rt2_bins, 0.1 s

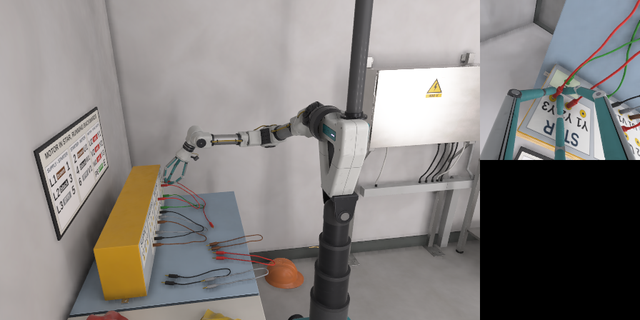R 691 -526 978, 56 1 -83, -2 100 0, 10, tips 0 -15 198, 9 5 198, -7 4 197. Base. Camera 477 1030 1675, -10 -93 -36, -99 11 -3

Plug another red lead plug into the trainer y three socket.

0 128 128 128 128 129 128 255 128 128 128 128 128 128 128 128 128 128 128 128
